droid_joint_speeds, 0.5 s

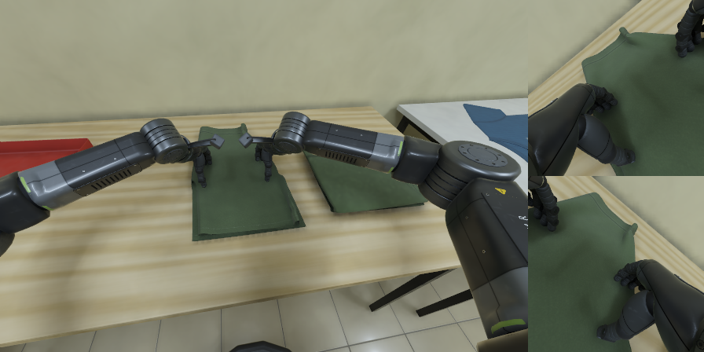R joints 96 32 -91 89 58 -60 60, 634 -92 21, 0 10 -99, 99 12 1, 80, tips 15 0 124, 21 94 126, 4 94 126, -13 95 122, -27 94 107. L joints 92 31 -84 89 54 -65 61, 633 87 22, 1 -10 -99, -100 9 -1, 80, tips 15 1 124, 21 -94 125, 4 -94 125, -12 -95 122, -28 -96 107. Torso joints 178. Base. Head -9 36. Camera 167 -13 460, 69 -12 -71, -15 -99 3

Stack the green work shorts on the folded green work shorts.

[-0.02, -0.01, 0.00, -0.02, -0.01, 0.02, 0.00, 0.16, 0.002, -0.001, 0.000, 0.000, 0.000, 0.000, 0.000, 0.003, 0.000, 0.000, 0.000, 0.000, 0.000, 0.000, 0.000, -0.02, -0.01, -0.01, -0.01, -0.02, 0.02, 0.00, 0.16, 0.000, 0.000, 0.000, 0.000, 0.000, 0.000, 0.002, 0.000, 0.000, -0.001, -0.002, -0.002, 0.000, 0.000, 0.000, 0.000, 0.000, 0.000, 0.000, 0.00, 0.00]
